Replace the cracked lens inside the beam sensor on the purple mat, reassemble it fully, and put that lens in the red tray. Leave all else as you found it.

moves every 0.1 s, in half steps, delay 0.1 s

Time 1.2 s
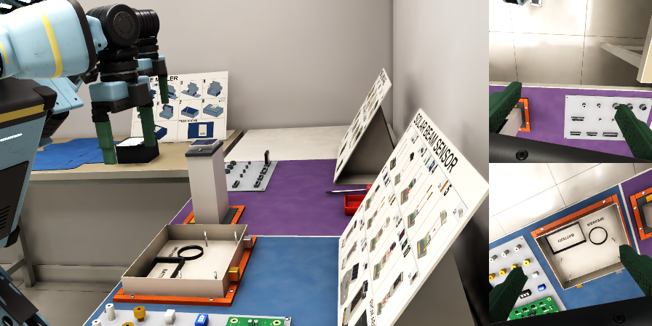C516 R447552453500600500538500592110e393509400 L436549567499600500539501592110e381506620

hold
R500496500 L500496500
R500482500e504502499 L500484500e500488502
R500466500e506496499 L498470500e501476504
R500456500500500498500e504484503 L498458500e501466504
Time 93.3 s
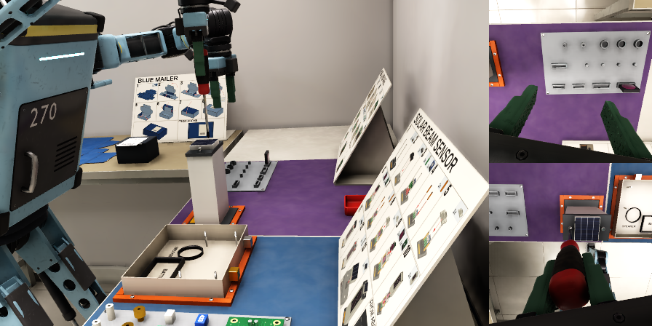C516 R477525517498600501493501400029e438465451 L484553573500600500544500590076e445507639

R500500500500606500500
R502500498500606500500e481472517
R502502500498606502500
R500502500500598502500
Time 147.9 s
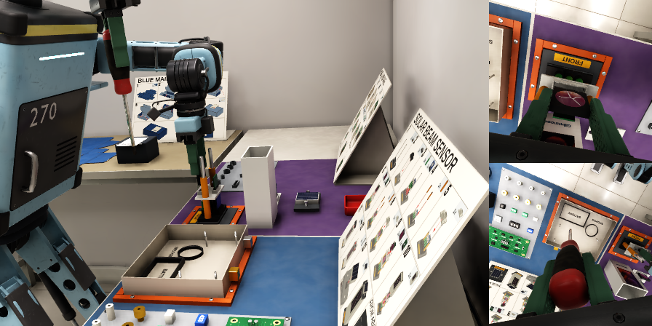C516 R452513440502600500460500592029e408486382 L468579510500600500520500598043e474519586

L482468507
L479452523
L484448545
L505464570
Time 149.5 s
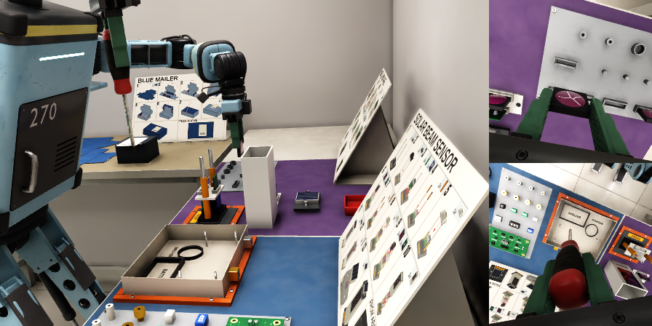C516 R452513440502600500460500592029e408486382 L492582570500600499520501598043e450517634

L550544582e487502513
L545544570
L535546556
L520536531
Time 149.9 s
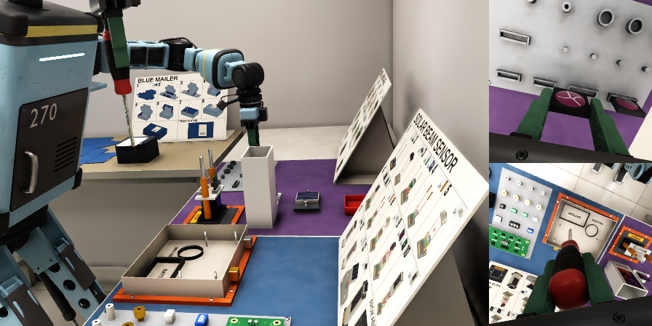C516 R452513440502600500460500592029e408486382 L503592588500600500520500598043e447518637

L506526510
L502514498
hold
hold
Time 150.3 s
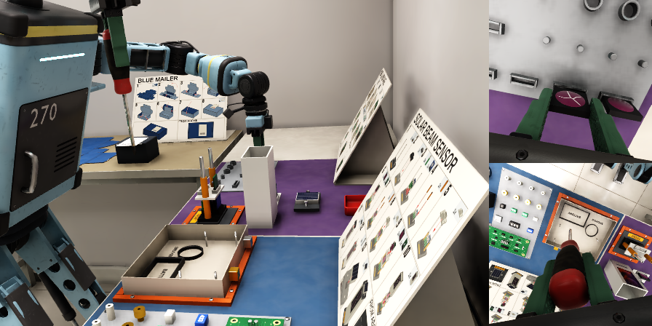C516 R452513440502600500460500592029e408486382 L506598591501600500520500598043e447520637

hold
L500500502500500498500
L504502504498500498500
L506506502498500498500
L504508500
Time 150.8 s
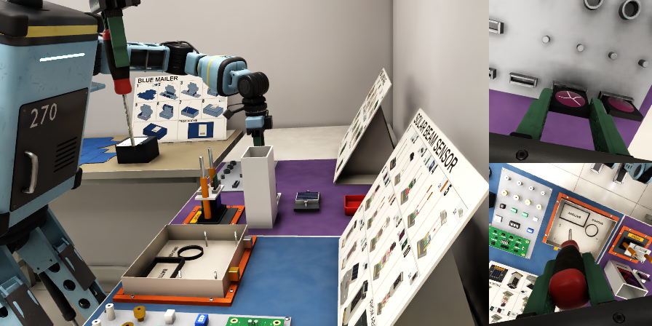C516 R452513440502600500460500592029e408486382 L506598592502600500520500598043e447520637

L500508500
L500508500
L500510500
L500510500
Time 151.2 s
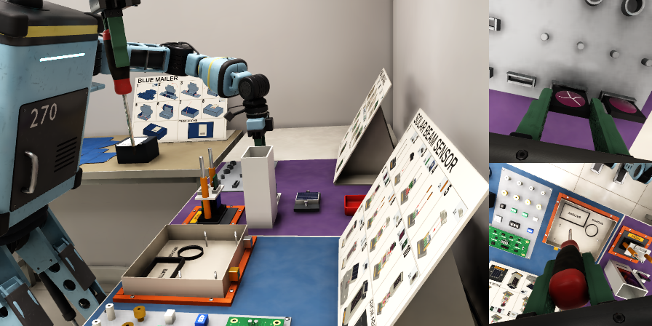C516 R452513440502600500460500592029e408486382 L507599592502600499520500598043e447521637

L500510500
L500500500
hold
hold
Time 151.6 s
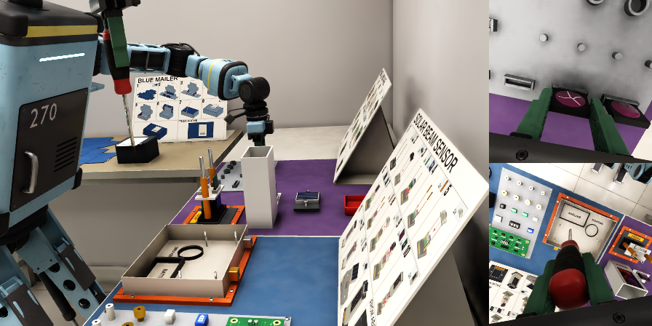C516 R452513440502600500460500592029e408486382 L507601592502600500520500598043e447522636

hold
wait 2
L500492500
L502486500
L506484500
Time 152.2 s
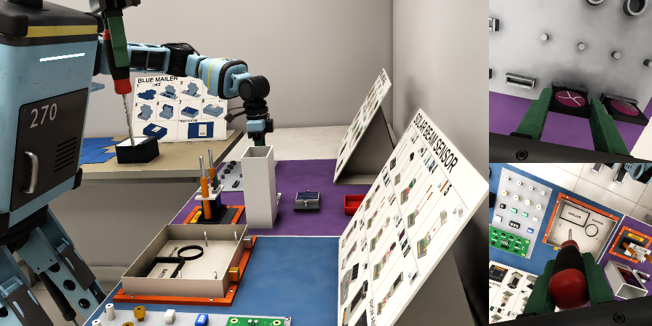C516 R452513440502600500460500592029e408486382 L507600592502600499520500598043e447521637

L508486500
L506490500
hold
L502500500
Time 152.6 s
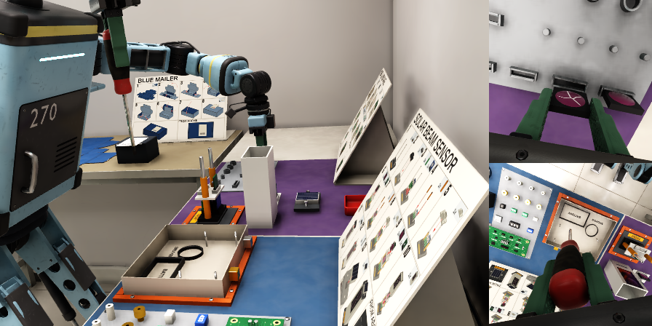C516 R452513440502600500460500592029e408486382 L508597592502600499520500598043e447520636

hold
hold
L494502498
L490502498
L492504500
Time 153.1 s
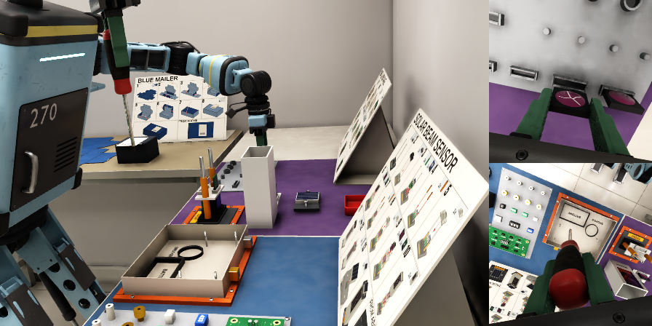C516 R452513440502600500460500592029e408486382 L508597591502600499520500598043e447521636

L496508500
L498512500
L500512500
L500510500
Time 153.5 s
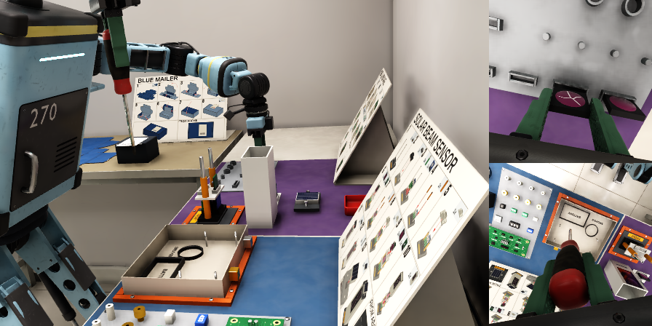C516 R452513440502600500460500592029e408486382 L507599591502600499520500598043e447521637

L500510500
L500510500
L500510500
L500510500
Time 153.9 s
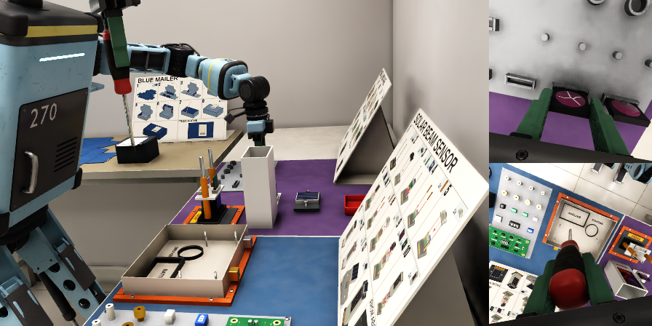C516 R452513440502600500460500592029e408486382 L507601591502600499520500598043e447522636

L500510500
L500508500
L500500500
hold
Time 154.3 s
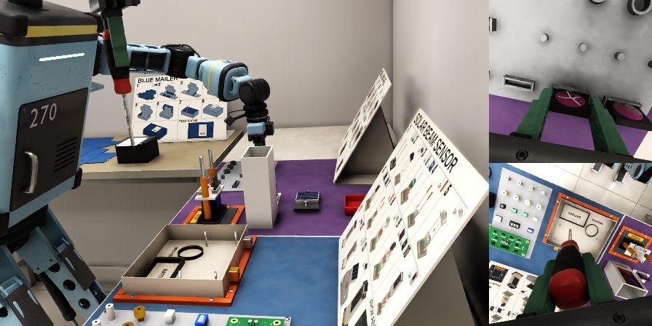C516 R452513440502600500460500592029e408486382 L507603591502600499520500598043e447523636

hold
hold
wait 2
L500500500500500500511
hold
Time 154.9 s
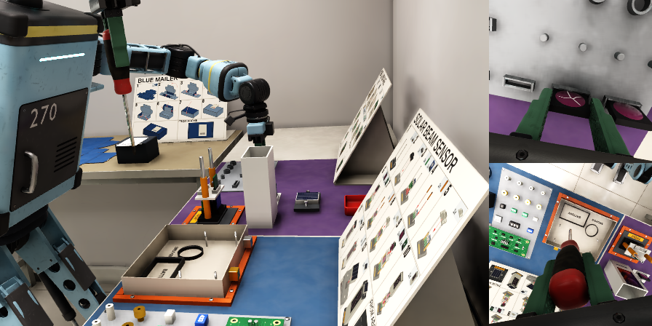C516 R452513440502600500460500592029e408486382 L507602591502600499520500598043e447523636

hold
hold
hold
hold
L500484500
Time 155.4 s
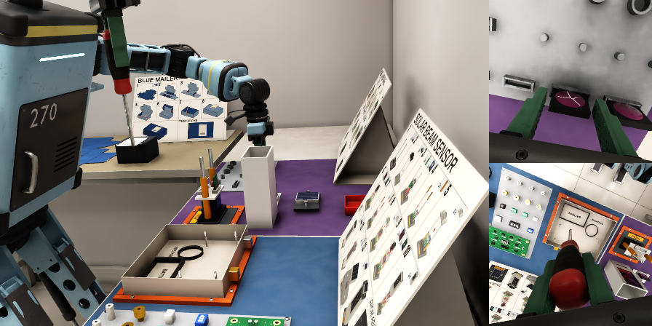C516 R452513440502600500460500592029e408486382 L507602591502600499520500598054e447523636

L500466506
L507456530500498502500
L513456557
L516470575500500504500
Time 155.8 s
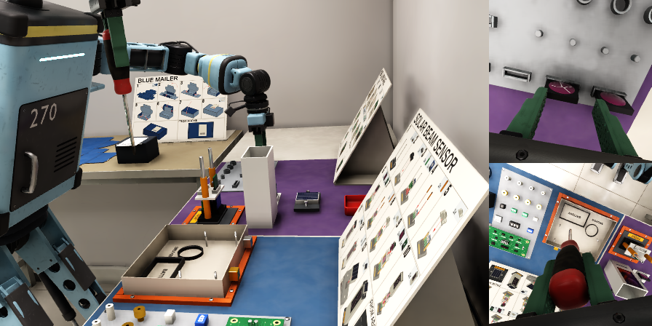C516 R452513440502600500460500592029e408486382 L508595596502600500519500598054e446520638

L516490577
L512508549
L505520520
L500516504
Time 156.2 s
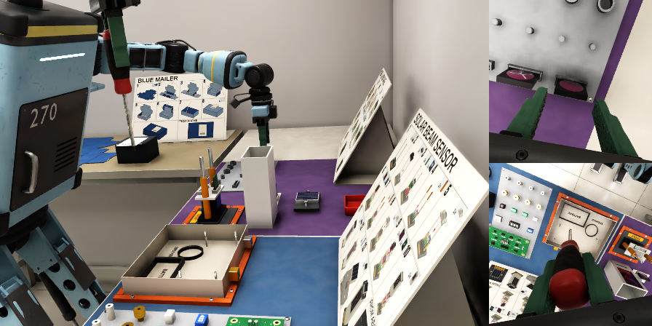C516 R452513440502600500460500592029e408486382 L511594609500600499520500598054e443519640

hold
hold
L502512500500502500500
L502522500
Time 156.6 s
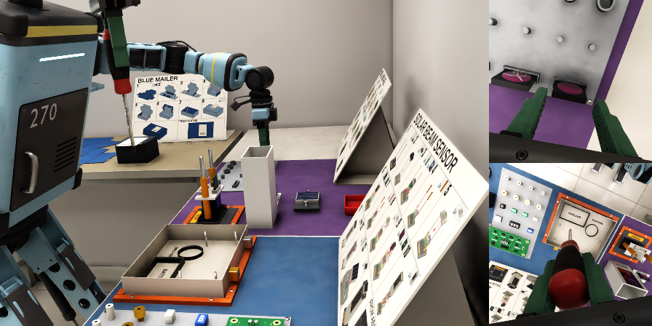C516 R452513440502600500460500592029e408486382 L511596609500600500520500598054e443520640

L500528500
L500526500
L500520500
L500514500
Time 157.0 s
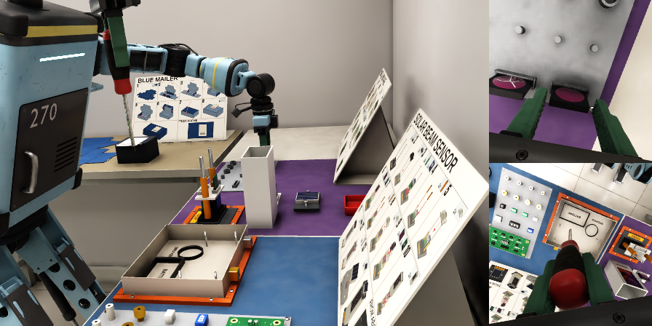C516 R452513440502600500460500592029e408486382 L511601609500600500521500598054e444522639

hold
L500502498
L500500500500500500495
L500500500
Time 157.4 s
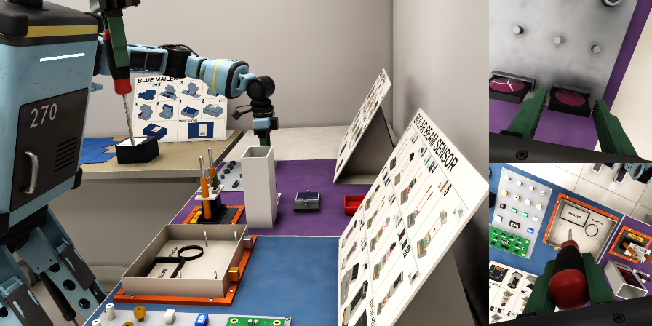C516 R452513440502600500460500592029e408486382 L511603609500600500521500598054e444523639

L500500500500500500495
hold
L500500500500500500495
hold
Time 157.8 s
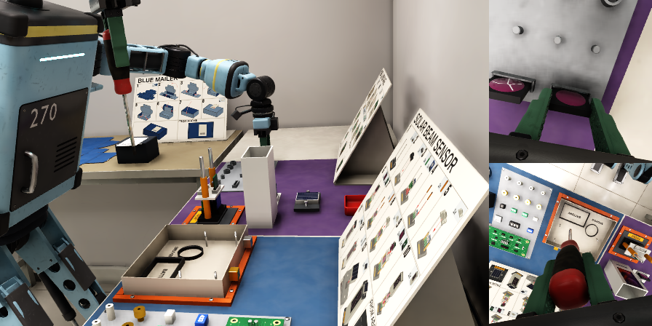C516 R452513440502600500460500592029e408486382 L511603609500600500521500598044e444523639

hold
hold
L500484500500500500505e502488502
L498464498
L493438488
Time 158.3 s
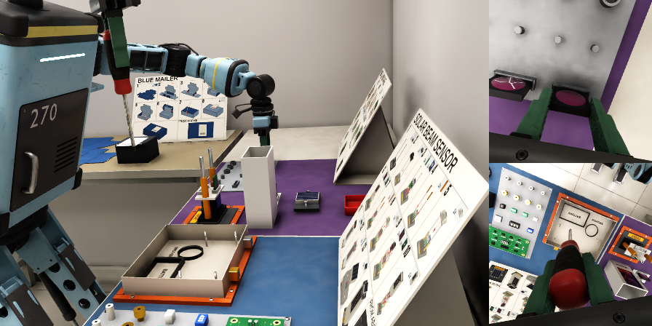C516 R452513440502600500460500592029e408486382 L511600609500600500521500598043e444522639

L485422475
L474422453500500502500
L465432434
L458444424
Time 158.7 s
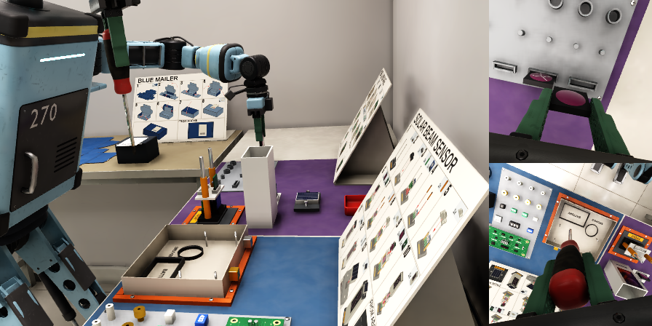C516 R452513440502600500460500592029e408486382 L507584601500600500521500598043e442517641

L456454418e510484494
L454462414
L454468412
L454476410
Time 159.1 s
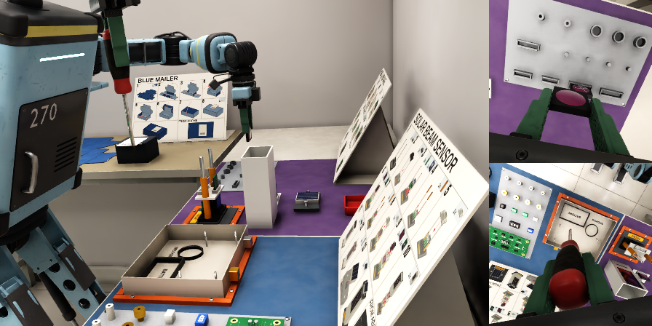C516 R452513440502600500460500592029e408486382 L497574583500600500521500598043e444514640

L454478410
L453480408
L453484408e544494456
L453488408e546492450
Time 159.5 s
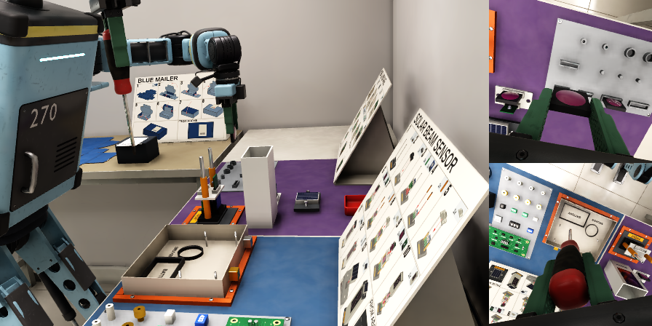C516 R452513440502600500460500592029e408486382 L486570563499600500521500598043e451514634

L453490406500500500500e549496440
L453494404
L453498404
L455498404
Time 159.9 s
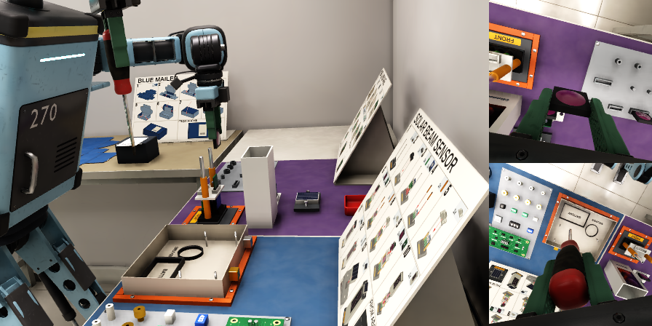C516 R452513440502600500460500592029e408486382 L475568542499600501521500598043e462513620

L457504404
L459510404e536504408
L463516406e529506406
L478526419e520514421
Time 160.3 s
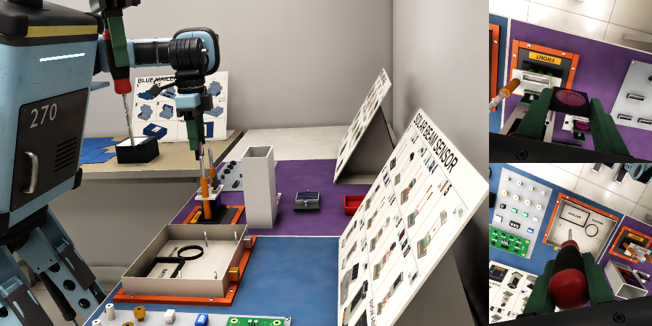C516 R452512440502600500460500592029e408486382 L466569521499600501521500598043e471514601

L493540438
L510542463
L519544487
L520534497498500500500
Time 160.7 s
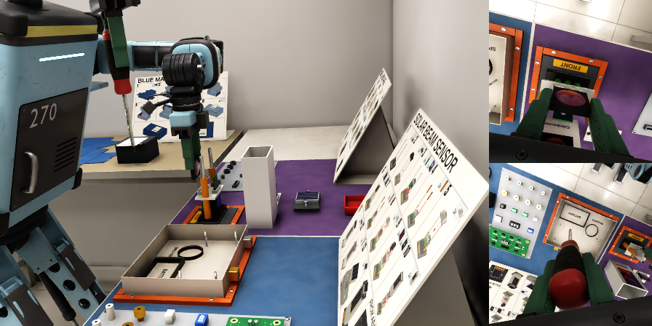C516 R452513440502600500460500592029e408486382 L465578510498600501521500598043e474519586

L514524499
L508512500
hold
hold
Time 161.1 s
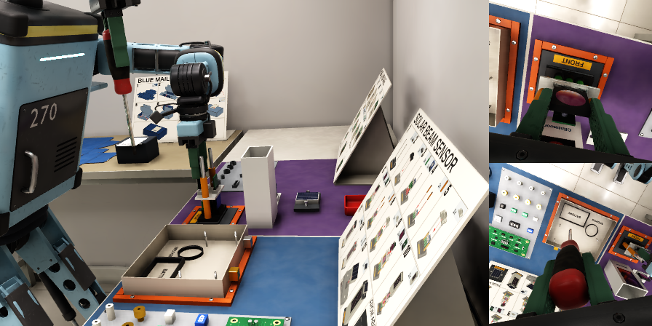C516 R452513440502600500460500592029e408486382 L468582509498600500521501598043e474522586

L500500500
L502502500
L502504498
L500506498
L500508500
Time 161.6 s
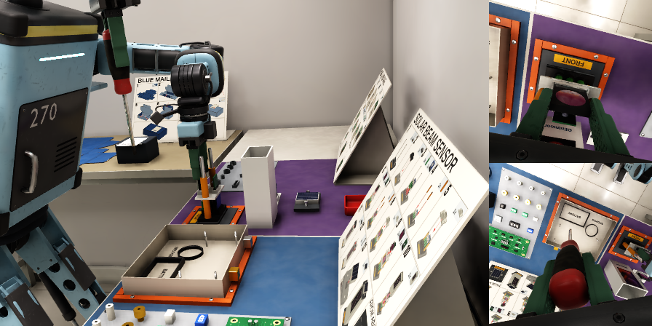C516 R452513440502600500460500592029e408486382 L468582509498600500521501598043e474522586

L500508500
L500508500
L500508500
L500508500
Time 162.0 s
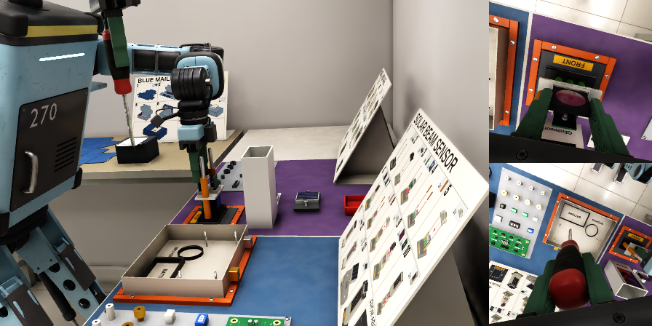C516 R452513440502600500460500592029e408486382 L468584509498600500521501598043e474523586

hold
hold
hold
L500500500500500500511
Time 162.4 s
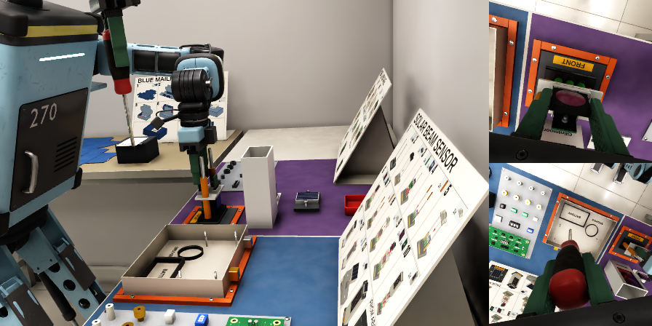C516 R452513440502600500460500592029e408486382 L468585509498600500521501598043e474524586

hold
hold
hold
L500484500
L500464500
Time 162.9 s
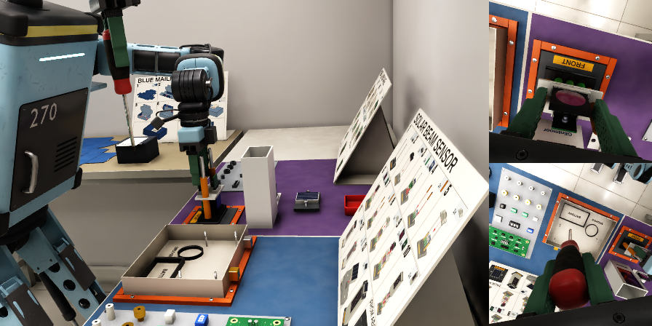C516 R452513440502600500460500592029e408486382 L468585509498600500521501598054e474524586

L500440500
L498426500e506456500
L498428500e504454500
L500442502500502500500
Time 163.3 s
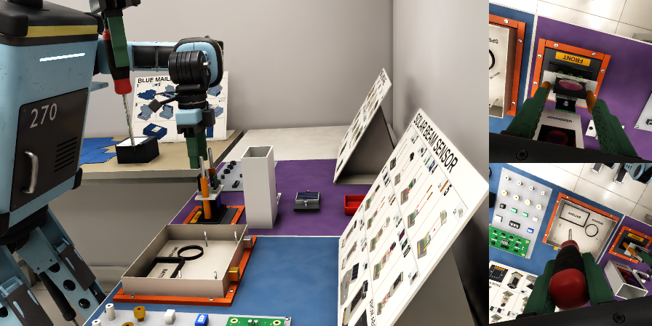C516 R452513440502600500460500592029e408486382 L468573509499600500521501598054e475517586

L504460502500514500500
L506478504500528502503
L514484507500534500500
L521488511500536500500
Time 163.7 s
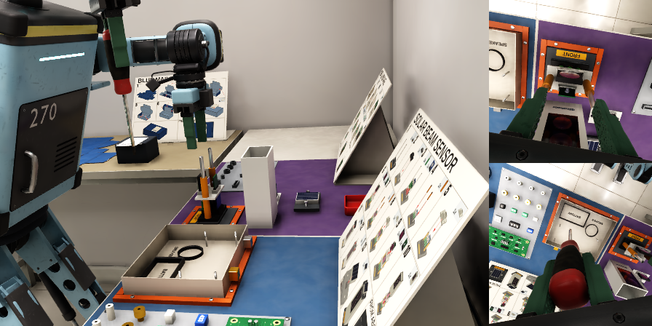C516 R452513440502600500460500592029e408486382 L469564510498600500531501595057e475512587

L525492515502536500500
L531496519502536500500
L535498520500536500500
L539502522500536500503
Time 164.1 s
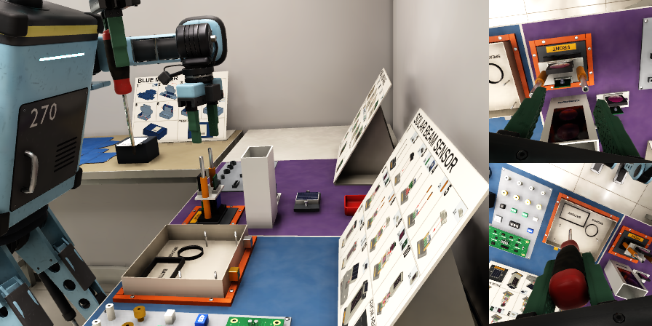C516 R452513440502600500460500592029e408486382 L475562513499600500556500583057e474511590

L543506526500536500500
L543508528500536500500
L545512526500536500500
L547516526500536500500
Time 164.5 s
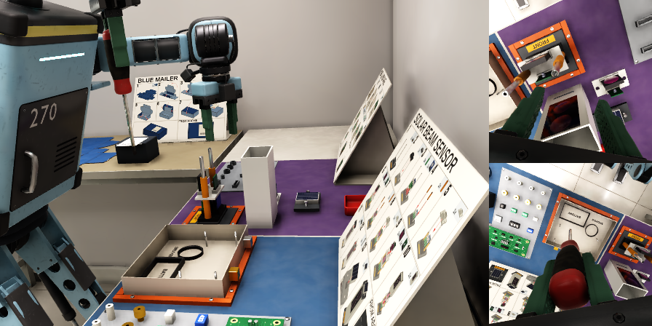C516 R452513440502600500460500592029e408486382 L483563518499600500574501567060e473512594

L547522526500536500500e497502516
L547526526500536498503
L545530526500536498500
L541532524500536500500
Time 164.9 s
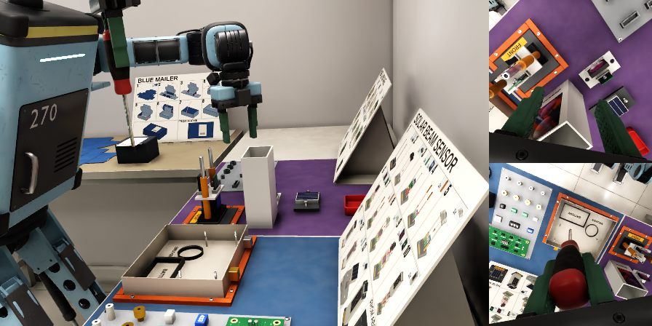C516 R452513440502600500460500592029e408486382 L494568524499600500591501541060e472513598

L539540524500536500500
L537546522500536500503
L531552519500536498500
L525556515500536498500
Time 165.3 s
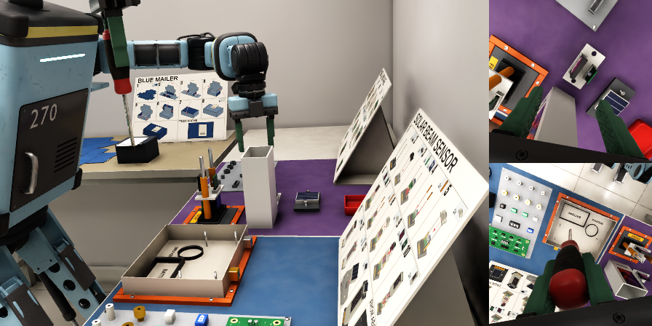C516 R452513440502600500460500592029e408486382 L503576529499600500599501514063e472517599

L521560511502536500500
L514562505502534500500
L506554504500526498500e498518494
L502538502498514498500e498510498
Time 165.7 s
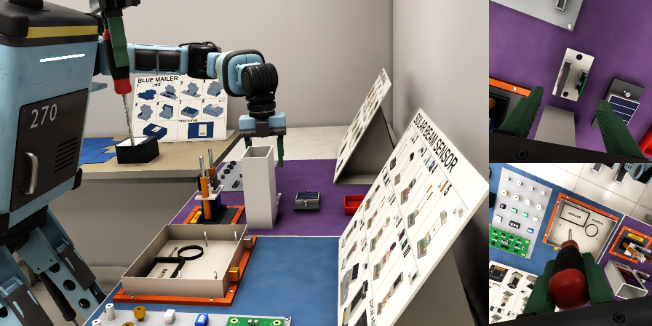C516 R452513440502600500460500592029e408486382 L507588531499600500599501490063e471523598

L500518500500506500500
hold
hold
hold
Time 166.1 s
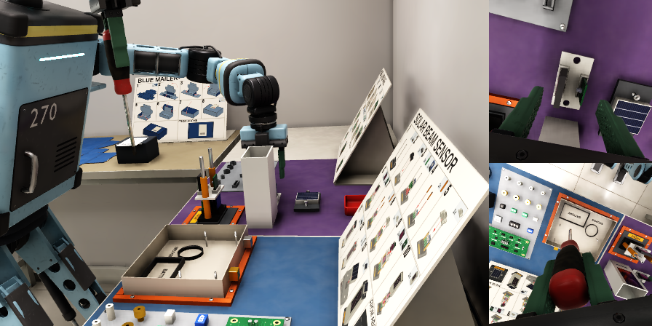C516 R452513440502600500460500592029e408486382 L508595532500600500598500480063e471525597

L502516500
L504534500
L502548500
L502552502
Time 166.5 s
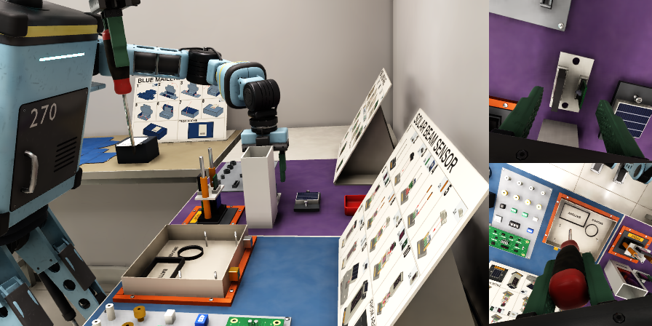C516 R452513440502600500460500592029e408486382 L508598531500600500598500480063e471527597

L500546500
L500534500
L500524500
L500516500
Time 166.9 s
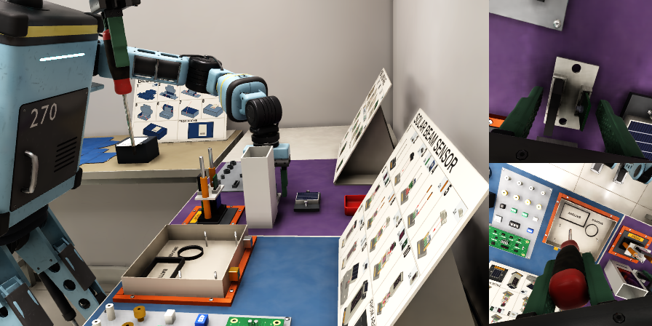C516 R452513440502600500460500592029e408486382 L508608531500600500598500480063e470532595

L500508500
hold
hold
L500498500498500500495
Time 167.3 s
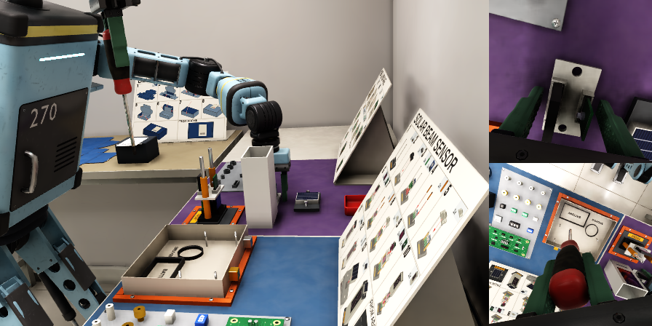C516 R452513440502600500460500592029e408486382 L508610532500600500598500480063e470533594

hold
hold
L500502500500500500495
hold
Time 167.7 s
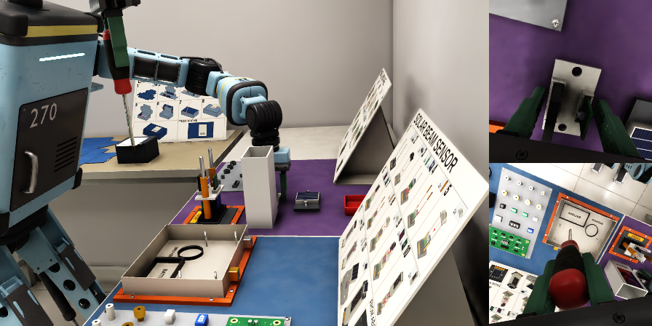C516 R452513440502600500460500592029e408486382 L508610532500600499598500480058e470533595

L500500500500500500495
hold
L500500500500500500495
hold
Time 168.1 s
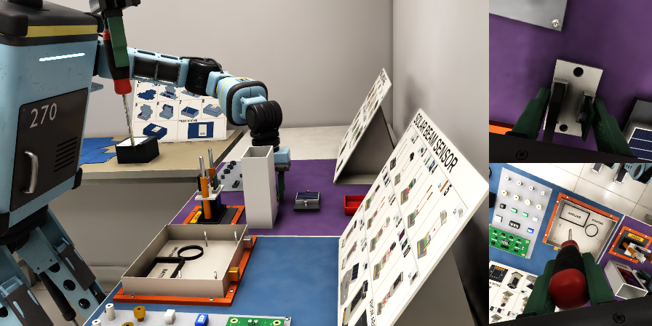C516 R452513440502600500460500592029e408486382 L508610532500600499598500480048e470533595

L500500500500500500495
hold
hold
L500482500
L498460500
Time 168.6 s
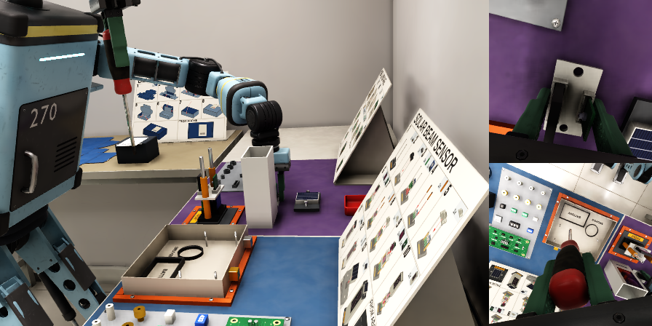C516 R452513440502600500460500592029e408486382 L508610532500600499598500480047e470533595

L498434500502500502500e506462510
L496414498502500506500e508454506
L494400496502500506500e508452506
L492400496500500508500e506454506
